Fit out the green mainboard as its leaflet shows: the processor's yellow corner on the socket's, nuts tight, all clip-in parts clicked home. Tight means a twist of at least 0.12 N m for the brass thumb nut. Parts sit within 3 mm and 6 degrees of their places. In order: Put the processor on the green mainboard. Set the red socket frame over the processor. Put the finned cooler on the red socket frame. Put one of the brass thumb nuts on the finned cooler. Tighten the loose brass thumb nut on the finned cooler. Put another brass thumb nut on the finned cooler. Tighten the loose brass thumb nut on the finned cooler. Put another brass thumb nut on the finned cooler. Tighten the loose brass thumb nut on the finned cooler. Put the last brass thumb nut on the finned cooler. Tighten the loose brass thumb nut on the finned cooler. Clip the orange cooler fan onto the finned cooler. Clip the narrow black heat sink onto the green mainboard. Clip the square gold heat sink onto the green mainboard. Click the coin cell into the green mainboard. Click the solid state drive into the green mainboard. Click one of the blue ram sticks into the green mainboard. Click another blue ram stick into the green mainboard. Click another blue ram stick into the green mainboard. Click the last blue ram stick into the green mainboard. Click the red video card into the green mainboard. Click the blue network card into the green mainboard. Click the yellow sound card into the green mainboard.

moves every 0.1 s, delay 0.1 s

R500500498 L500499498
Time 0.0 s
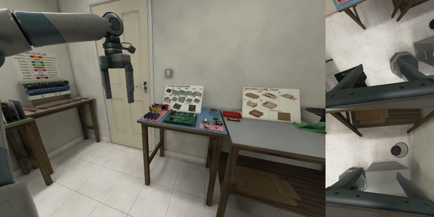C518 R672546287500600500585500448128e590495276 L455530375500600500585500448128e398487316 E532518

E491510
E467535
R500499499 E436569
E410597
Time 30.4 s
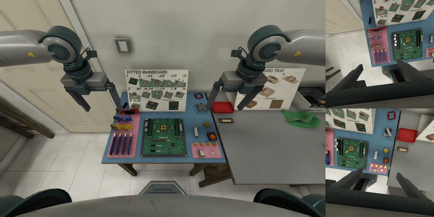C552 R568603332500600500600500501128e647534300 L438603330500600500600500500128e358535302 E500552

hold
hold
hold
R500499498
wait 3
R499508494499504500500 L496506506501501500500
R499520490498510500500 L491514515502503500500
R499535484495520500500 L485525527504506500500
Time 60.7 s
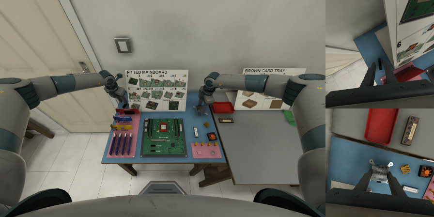C552 R568671380501600501513501401056e622570323 L428671399507598520594500466029e377572320 E500552

R440486460499461500500e478493516
R437489463499457500500e470494520
R435491465499454500500e463498522
R434493467499452500500e459497523
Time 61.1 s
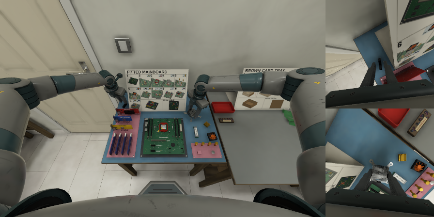C552 R547666366501600500557500418056e615566329 L428670399507598520594500466029e378572320 E500552

R434495469500452500500e454500523
R433497471500453500500e449500523
R433498472500455500500e447502521
R436500474500459501500e444503519
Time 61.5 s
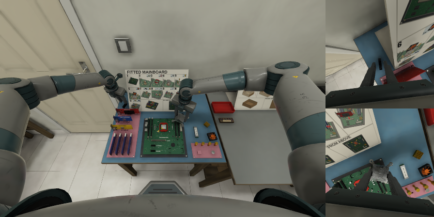C552 R528665357501600501588500453056e604566335 L428670399507598520594500466029e378572320 E500552

R441501477500465501500
R452502482500474501500
R464502486500484501500
R479501491
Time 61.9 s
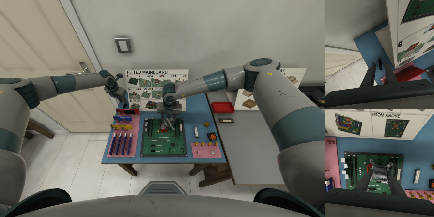C552 R507666349500600501600500496056e584567341 L428671399507598520594500466029e378572320 E500552

R490500495500497500500
hold
hold
hold
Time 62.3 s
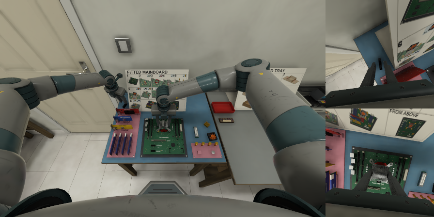C552 R503666348500600500600500501056e581568341 L428670399507598520594500466029e378572320 E500552

hold
hold
R502498499
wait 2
R502502499
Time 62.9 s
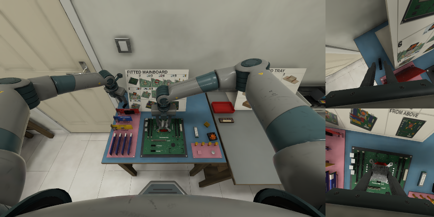C552 R503666348500600500600500501056e582567341 L428670399507598520594500466029e378572320 E500552

R503505500
R503507500
R502507500
R501506499
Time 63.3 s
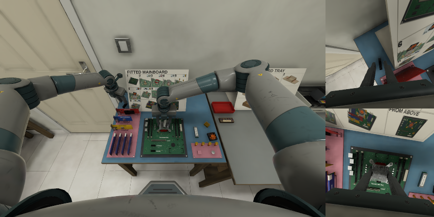C552 R503668348500600500600500501056e582568341 L428671399507598520594500466029e378572320 E500552

R501506499
R501506499
R501506499
R501504499
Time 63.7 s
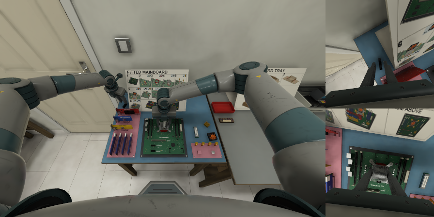C552 R504671348500600500600500501056e582571341 L428671399507598520594500466029e378572320 E500552

hold
hold
R501500498500500500510
R501500498500500500507
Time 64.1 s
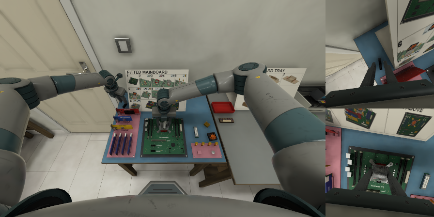C552 R503672348500600500600500501056e581571341 L428670399507598520594500466029e378572320 E500552

hold
hold
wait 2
R501488499
R502476499
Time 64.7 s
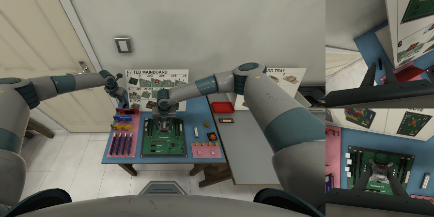C552 R504672348500600500600500501063e581571341 L428671399507598520594500466029e378572320 E500552

R504459498501498501500
R510450494500496501500
R523452486500492500500
R538461477500488500469
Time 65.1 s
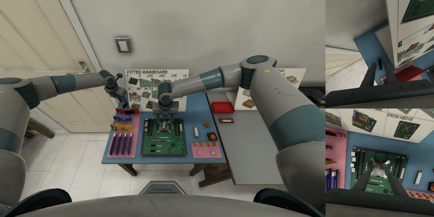C552 R506657347499600501600500504063e587562341 L428671399507598520594500466029e378572320 E500552

R550477470500484500500
R557491466499482500500e551486483
R559503465499481500500e553494479
R559511464499481499500
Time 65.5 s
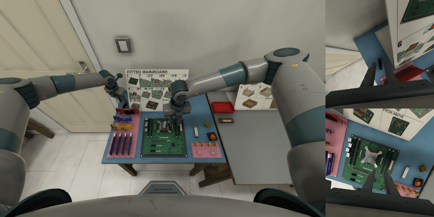C552 R520652338499600501598501521032e599556338 L428670399507598520594500466029e378572320 E500552

R558515465499482499500
R556520465499482499500
R553521468499484500500
R547521470500487500500
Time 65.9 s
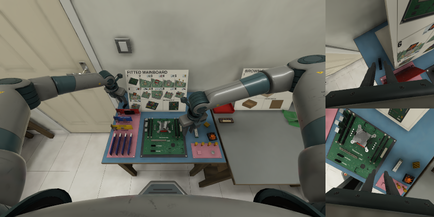C552 R541659326499600500590500543032e620559327 L428671399507598520594500466029e378572320 E500552

R537519476500491500500
R527516482500494499500
R516510489
R508505495
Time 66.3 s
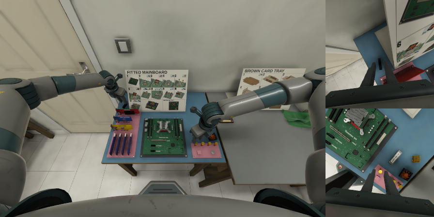C552 R551665320499600500586500550032e629562320 L428671399507598520594500466029e378572321 E500552

hold
hold
hold
R500506499e497501503
R500514499
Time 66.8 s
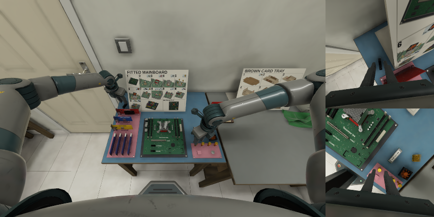C552 R552665319500600500586500551032e629562320 L428671399507598520594500466029e378572321 E500552

R499518499
R499519500
R500517499
R500516499
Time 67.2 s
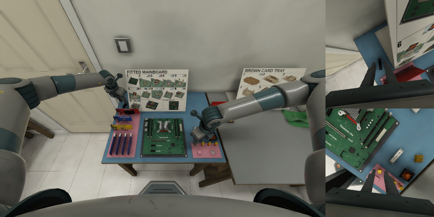C552 R552670320500600500586500551032e628565321 L428670399507598520594500466029e378572321 E500552

R500510499
hold
R500501499
hold
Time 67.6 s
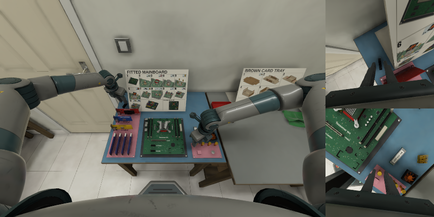C552 R552674320500600500586500550032e627568321 L428670399507598520594500466029e378572321 E500552

R500500499500500500468
hold
hold
R500499499
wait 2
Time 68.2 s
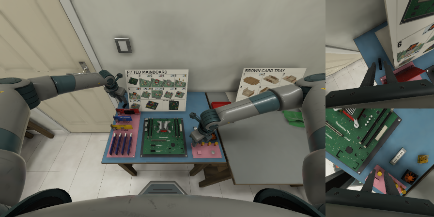C552 R552674320500600500586500550026e627568321 L428670399507598520594500466029e378572321 E500552

hold
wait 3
R499489500
R494480502500498500500
R481474509500490500500
